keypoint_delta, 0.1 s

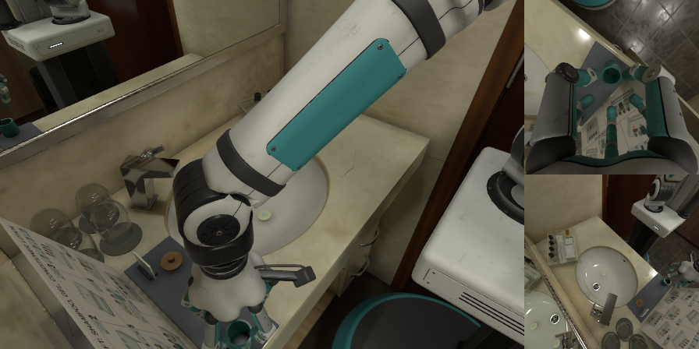R -58 493 225, 0 100 0, -85 1 -53, 62, tips 0 -39 147, 37 -12 147, 23 32 147, -23 31 147, -37 -12 146. Base. Camera 1416, -2 68 74, 100 4 0

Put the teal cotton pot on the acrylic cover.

R500507500503499503495499498t500500500i500500500m500500500r500500500l500500500 B500500500
